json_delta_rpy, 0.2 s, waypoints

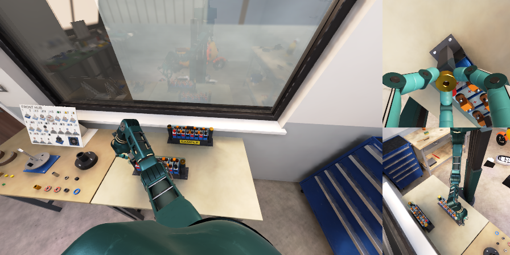R 222 552 1011, 0 2 -100, 76 -65 -1, 24, tips 0 -20 152, 17 10 152, -18 10 152. Base. Head 34 46. Camera 97 46 1651, 57 39 -72, 56 -83 0

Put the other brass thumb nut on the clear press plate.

{"arm": {"position": {"x": 0.1, "y": 0.2, "z": -4.0}, "rotation": {"roll": -0.1, "pitch": 0.0, "yaw": 0.0}, "grip": 0.06, "thumb": {"thumb_x": 0.0, "thumb_y": 8.1, "thumb_z": -3.2}, "index": {"index_x": -9.1, "index_y": -5.5, "index_z": -4.8}, "middle": {"middle_x": 9.8, "middle_y": -6.9, "middle_z": -5.3}}, "base": {"forward": 0.1, "left": 0.0, "turn_left": 0.0}}
